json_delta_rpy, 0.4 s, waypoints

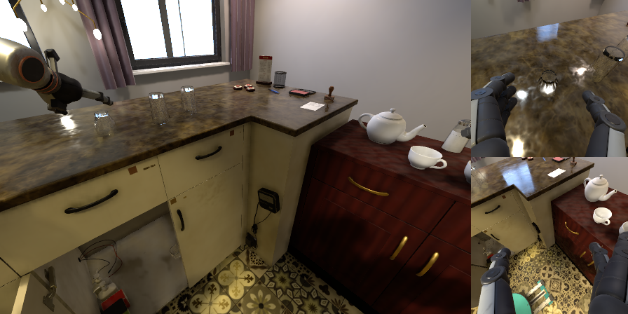R 306 -525 1144, 80 -4 -60, -8 -100 -5, 126, tips 0 -76 145, 23 103 129, 0 74 147, -23 103 129. L 829 276 1099, 83 -4 -56, -5 -100 0, 110, tips 0 65 145, 23 -63 147, 0 -63 147, -23 -63 147. Base. Head -14 32. Camera 137 -22 1271, 83 -21 -52, -25 -97 0

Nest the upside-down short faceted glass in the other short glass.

{"right": {"position": {"x": 0.0, "y": 0.1, "z": 0.0}, "thumb": {"thumb_x": 0.0, "thumb_y": 0.2, "thumb_z": 0.1}, "index": {"index_x": 0.0, "index_y": -0.5, "index_z": 0.5}, "ring": {"ring_x": 0.0, "ring_y": -0.5, "ring_z": 0.5}}, "left": {"position": {"x": 23.5, "y": -1.2, "z": -34.4}, "grip": 0.69, "thumb": {"thumb_x": 0.0, "thumb_y": -12.4, "thumb_z": 0.0}, "index": {"index_x": 0.0, "index_y": 8.1, "index_z": 0.0}, "middle": {"middle_x": 0.0, "middle_y": 8.1, "middle_z": 0.0}, "ring": {"ring_x": 0.0, "ring_y": 8.1, "ring_z": 0.0}}, "base": {"forward": -0.1, "left": 0.2, "turn_left": 0.0}}
